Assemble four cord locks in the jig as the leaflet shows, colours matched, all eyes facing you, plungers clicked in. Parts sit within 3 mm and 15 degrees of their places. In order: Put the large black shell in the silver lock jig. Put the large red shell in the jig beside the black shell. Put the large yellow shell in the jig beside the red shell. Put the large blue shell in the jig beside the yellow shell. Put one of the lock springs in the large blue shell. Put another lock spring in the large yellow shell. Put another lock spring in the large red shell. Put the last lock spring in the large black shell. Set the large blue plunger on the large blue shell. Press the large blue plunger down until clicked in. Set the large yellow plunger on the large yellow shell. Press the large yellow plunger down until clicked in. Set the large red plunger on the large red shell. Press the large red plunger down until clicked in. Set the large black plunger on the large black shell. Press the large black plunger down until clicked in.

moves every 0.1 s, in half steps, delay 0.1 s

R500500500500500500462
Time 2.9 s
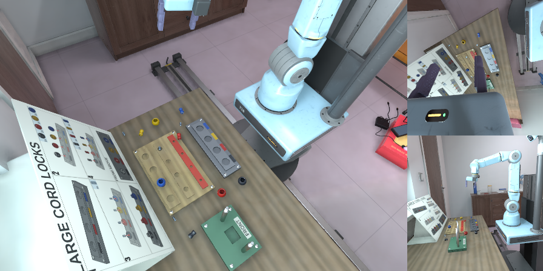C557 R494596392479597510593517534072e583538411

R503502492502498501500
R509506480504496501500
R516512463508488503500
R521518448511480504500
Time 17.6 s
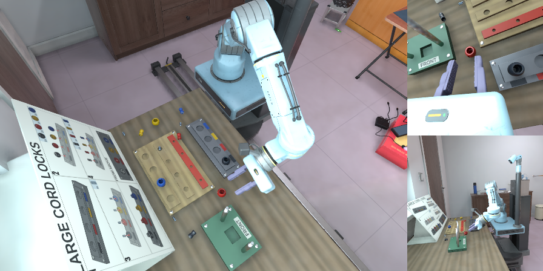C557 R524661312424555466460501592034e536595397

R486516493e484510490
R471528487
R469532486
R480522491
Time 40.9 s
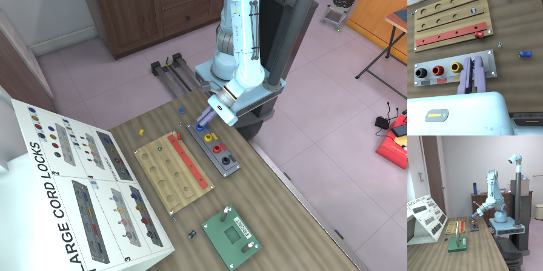C557 R503659360431555453445501583005e527569437

R497516501
R500514500
R500508500
R500502500500500500507
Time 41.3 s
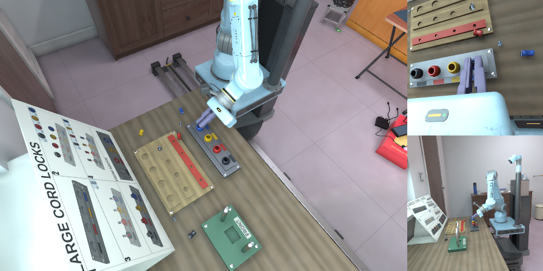C557 R502661360431555453445501583005e527570434

R500500500
hold
hold
hold
hold
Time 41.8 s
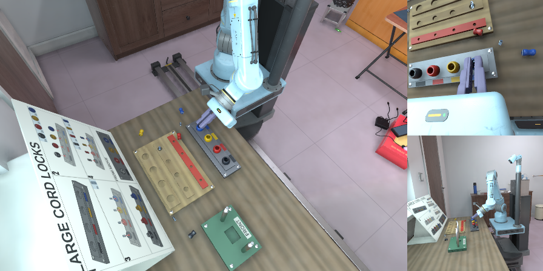C557 R503662360431555453445501583005e526570434

hold
R499500502
R497496503
R497484503
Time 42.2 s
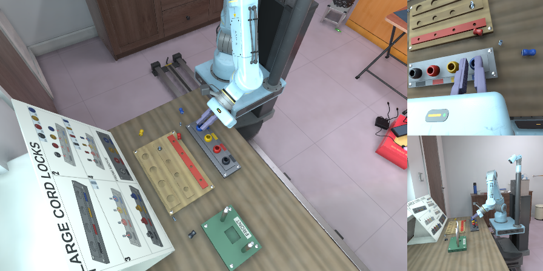C557 R503662360431555453445501583013e526570434

R494474500
R482470491501496498500
R461472479503494497500
R436484466505492493500
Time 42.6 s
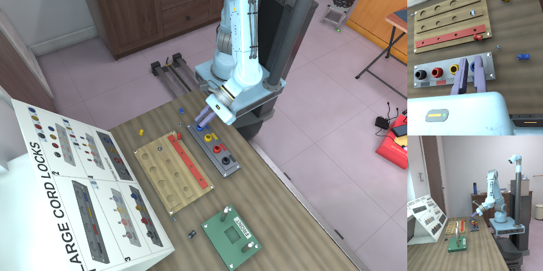C557 R501658360431556453444501583013e527568438

R423502455505490491500
R419514453505490493500e449518477
R432520460504490495500
R450522469
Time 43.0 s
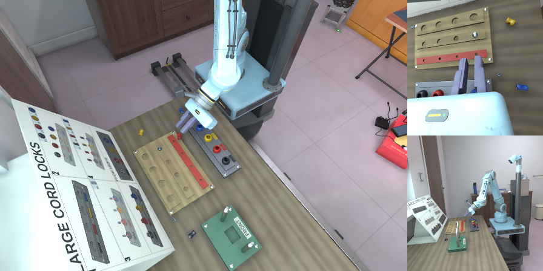C557 R485657351438561450439501579013e520570437

R471518479
R487512489
R494502498500500500500
hold
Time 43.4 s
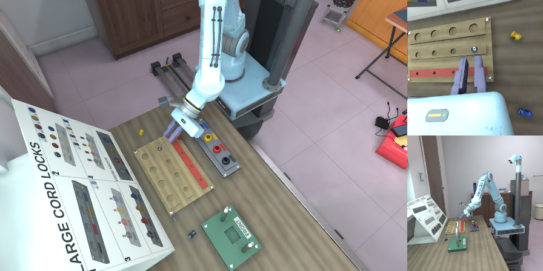C557 R477660347440562450437501577013e514573433

R500500500
R499502497
R487514489
R473526482
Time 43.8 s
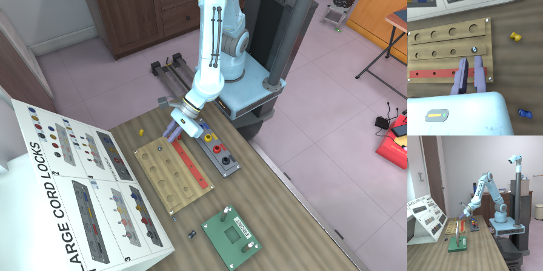C557 R477660346440562450437501577013e514573433

R473526482
R482516485500498500500
R489512490
R490510492
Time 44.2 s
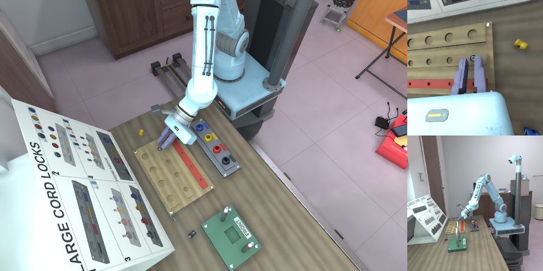C557 R472665343440562449436501577013e509577428

R496506492
R499502496
R501500498
R500500500500500500494
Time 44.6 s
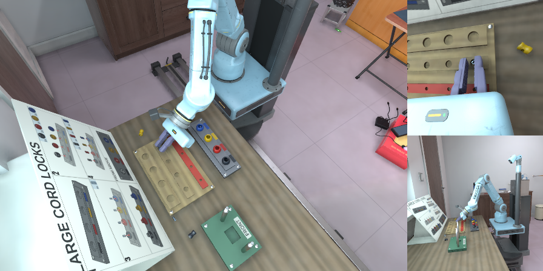C557 R471667341440562449436501577013e508578427

hold
hold
hold
hold
hold
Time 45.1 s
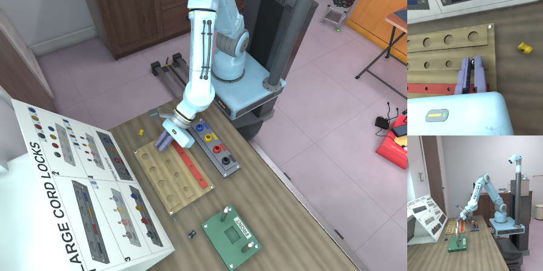C557 R471667341440562449436501577008e508578426

R500498500500500500497
R502484501
R506470502
R522458504500496500500
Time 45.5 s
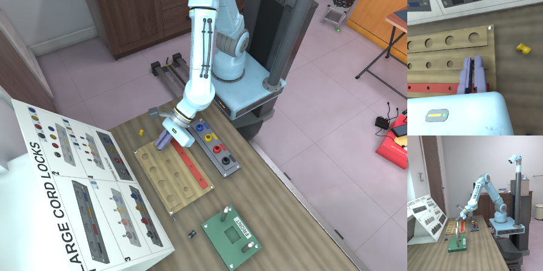C557 R471664342440562449436501577005e509578427

R543456509500490500500
R570458517500482500500
R592466521500478500500
R604478523500476500500
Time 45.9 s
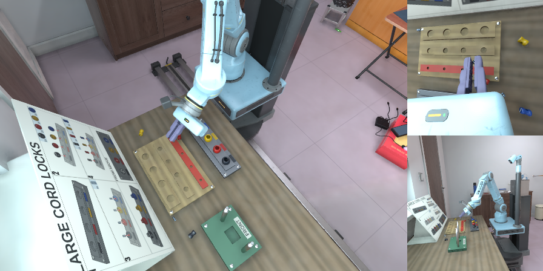C557 R480656343444562445430501572005e515572435

R607490522500474500500
R594504522500478500500
R577518517501482498500
R548526509501488498500
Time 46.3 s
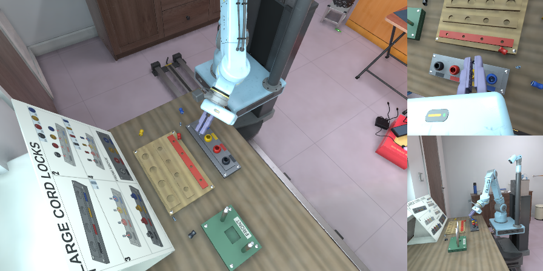C557 R505654348456562435418501557005e524568442

R524526504500494500500
R510518502
hold
hold
